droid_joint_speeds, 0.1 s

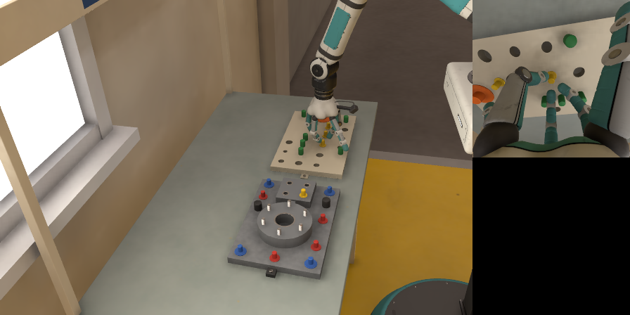R joints 30 53 105 0 22 -51, 485 -247 55, 0 0 -100, 93 36 0, 25, tips 0 -20 147, 113 -36 129, 12 17 147, -12 17 146, -112 -36 130. Torso joints 874. Base. Camera 438 1168 942, 20 -80 -56, -98 -19 -8

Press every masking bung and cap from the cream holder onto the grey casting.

[-0.01, 0.12, -0.07, 0.00, -0.06, 0.00, 0.89, 0.000, 0.019, 0.001, 0.000, 0.000, 0.000, -0.007, -0.009, 0.001, 0.007, -0.017, 0.001, 0.000, 0.000, 0.000, 0.000, 0.000, 0.000, 0.00]
